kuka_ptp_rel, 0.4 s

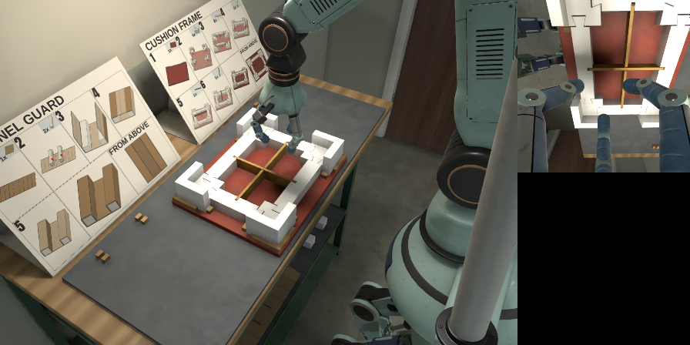R joints -2 1 124 -2 46 34, 346 8 178, 0 -2 -100, 86 -50 1, 56, tips 0 -36 146, 31 18 147, -31 18 147. Torso joints 255. Base. Camera -5 645 782, 39 -60 -70, -85 -53 -1

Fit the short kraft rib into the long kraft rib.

PTP_REL {A1 0.40, A2 -4.80, A3 2.75, A4 1.26, A5 1.64, A6 -1.31}
GRIP(56.1)
